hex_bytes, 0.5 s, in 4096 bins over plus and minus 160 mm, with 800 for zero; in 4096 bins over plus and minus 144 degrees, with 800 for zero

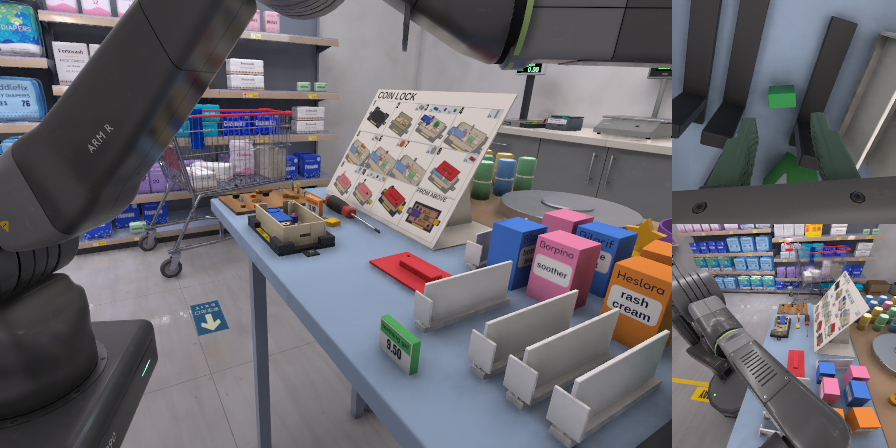R 306 172 208, 0 100 0, -76 0 65, 40. Base. Camera 266, 1 33 94, 100 -3 0

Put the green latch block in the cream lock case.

8077E4808800800800A39800800800
